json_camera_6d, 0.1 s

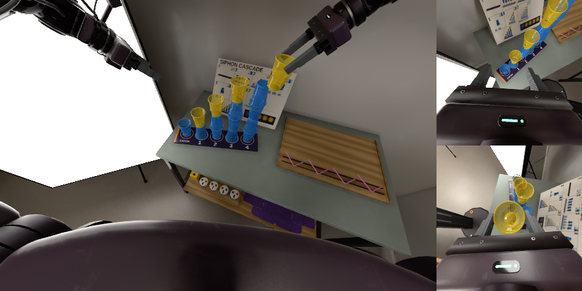R 194 -235 404, -64 37 67, 11 -82 56, 66. L -218 -244 471, 49 12 86, 59 69 -43, 77. Base. Camera 1420, 0 -56 -83
{"right": {"position": [0.194, -0.235, 0.404], "rotation": [-0.758, -0.434, -0.487, 0.112, -0.821, 0.559], "gripper": 0.066}, "left": {"position": [-0.218, -0.244, 0.471], "rotation": [0.644, -0.718, -0.262, 0.590, 0.685, -0.428], "gripper": 0.077}, "base": [0.000, 0.000, 0.000]}

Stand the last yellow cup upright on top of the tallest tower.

{"right": {"position": [0.191, -0.238, 0.408], "rotation": [-0.764, -0.431, -0.481, 0.111, -0.822, 0.559], "gripper": 0.065}, "left": {"position": [-0.217, -0.244, 0.470], "rotation": [0.645, -0.718, -0.262, 0.590, 0.685, -0.427], "gripper": 0.077}, "base": [0.000, 0.000, 0.000]}
